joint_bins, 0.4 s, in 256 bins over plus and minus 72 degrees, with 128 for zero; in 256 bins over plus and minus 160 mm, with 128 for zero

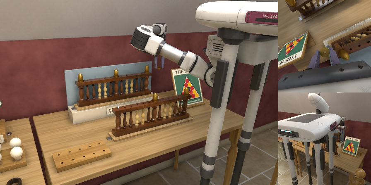R joints -41 111 85 104 65 95 140, 686 -100 271, -9 6 -99, 40 92 2, 31. Torso joints 630. Base. Camera -283 897 635, 70 -61 -36, -65 -76 3

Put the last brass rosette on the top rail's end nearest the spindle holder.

98 130 118 142 123 128 123 0 128 128 128 128
